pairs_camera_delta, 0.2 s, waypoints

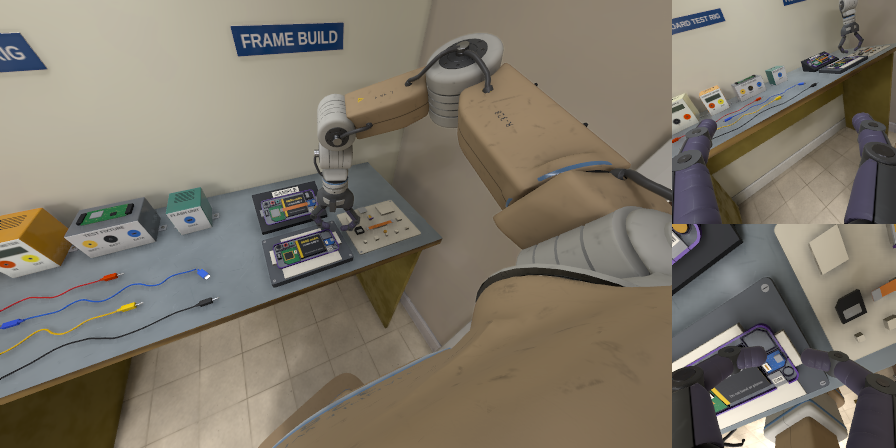R -2 15 638, 0 70 72, 98 13 -12, 29, tips 0 -23 131, 0 22 131. L -475 426 73, 12 -66 74, 96 28 9, 126, tips 0 75 146, 0 -74 147. Base. Head -37 45. Camera 1332, 0 -70 -71

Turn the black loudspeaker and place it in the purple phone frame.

R: position x=+27 y=-5 z=+8 rotation rx=+0.0 ry=-6.3 rz=-6.5 grip=-1 thumb thumb_x=+0 thumb_y=+0 thumb_z=+0 index index_x=+0 index_y=+0 index_z=+0 | L: rotation rx=+0.0 ry=-0.1 rz=+0.1 | base forward=+0 left=+0 turn_left=+0.0 | head pan=+0.1 tilt=+0.0
